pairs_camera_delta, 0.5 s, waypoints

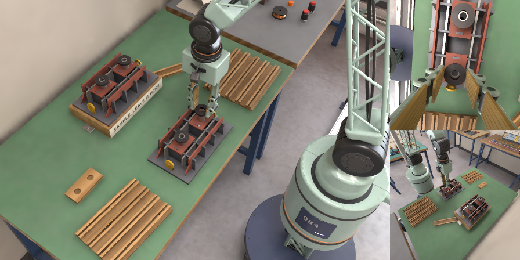R 24 -79 1361, -4 60 80, -83 -46 31, 46. Base. Camera 2001, 3 -60 -80

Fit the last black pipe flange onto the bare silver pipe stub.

position x=-1 y=+7 z=+11 rotation rx=+0.0 ry=-0.1 rz=+0.0 grip=-10 | base forward=+0 left=+0 turn_left=+0.0
